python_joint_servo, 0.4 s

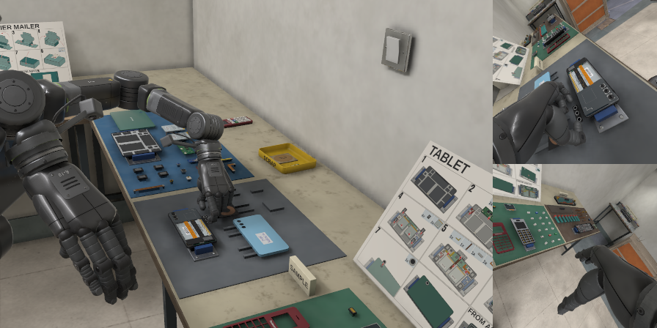R joints 111 66 -71 119 -105 110 -106, 431 -324 253, 0 0 -100, 88 -48 0, 96, tips 15 -12 123, 21 106 124, 4 106 125, -13 107 122, -28 104 102. L joints 84 63 -86 102 104 -53 -27, 469 224 8, -9 -4 -99, -50 87 1, 26, tips 16 -19 106, 16 -76 107, 6 -44 74, -10 -40 66, -21 -39 59. Torso joints 232. Base. Camera 675 -837 647, -10 90 -42, 99 11 2
right.servo_j([1.944, 1.144, -1.233, 2.085, -1.838, 1.912, -1.855])
right.gripper.move(0.096)
right.move_thumb(0.015, -0.012, 0.123)
right.move_index(0.021, 0.106, 0.124)
right.move_middle(0.004, 0.106, 0.125)
right.move_ring(-0.013, 0.107, 0.122)
right.move_little(-0.028, 0.104, 0.102)
left.servo_j([1.459, 1.098, -1.498, 1.782, 1.820, -0.931, -0.470])
left.gripper.move(0.026)
left.move_thumb(0.016, -0.019, 0.106)
left.move_index(0.016, -0.076, 0.107)
left.move_middle(0.006, -0.044, 0.074)
left.move_ring(-0.010, -0.040, 0.066)
left.move_little(-0.021, -0.039, 0.059)
torso.move(0.232)
base.move(0.000, 0.000, 0.000)

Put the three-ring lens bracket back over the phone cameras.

left.servo_j([1.433, 1.091, -1.502, 1.768, 1.813, -0.909, -0.487])
left.move_index(0.016, -0.075, 0.107)
